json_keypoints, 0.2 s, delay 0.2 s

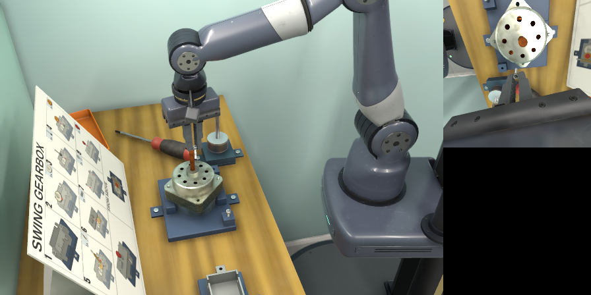R 490 59 126, -1 -1 -100, 92 39 -1, 9. Base. Camera 417 885 791, 1 -77 -63, -100 0 -1
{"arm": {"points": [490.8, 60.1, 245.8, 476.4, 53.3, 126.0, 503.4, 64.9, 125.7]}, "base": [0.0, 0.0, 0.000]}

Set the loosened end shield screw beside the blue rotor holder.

{"arm": {"points": [477.6, 52.6, 244.4, 464.1, 50.4, 124.5, 488.5, 53.1, 124.3]}, "base": [-0.1, 0.1, 0.000]}
